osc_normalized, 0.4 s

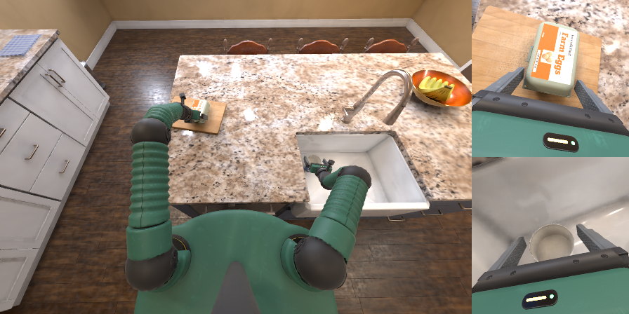R 589 -515 772, 80 -14 -58, -17 -99 0, 110. L 767 227 988, 58 -9 -81, -16 -99 0, 110. Base. Camera 100 -3 1749, 46 0 -89, 0 -100 0

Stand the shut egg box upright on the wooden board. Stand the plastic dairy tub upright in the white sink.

[-0.089, 0.016, 0.383, 0.059, 0.312, 0.005, -1.00, -0.222, 0.038, 0.396, 0.000, 0.000, 0.000, -1.00, 0.000, 0.000, 0.000]
